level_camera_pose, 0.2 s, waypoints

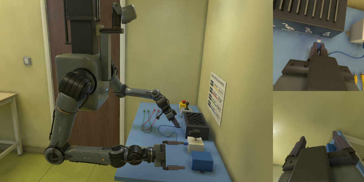R 212 518 817, 100 -3 -2, 2 89 -46, 94. L 318 647 1418, 59 81 -8, -13 0 -99, 14. Base. Camera 720, 1 27 96, 100 -2 0
R553629454600497498502589454094 L579662604559581492487500401014 B500500500

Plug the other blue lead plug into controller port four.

L580664600559581492487500401007
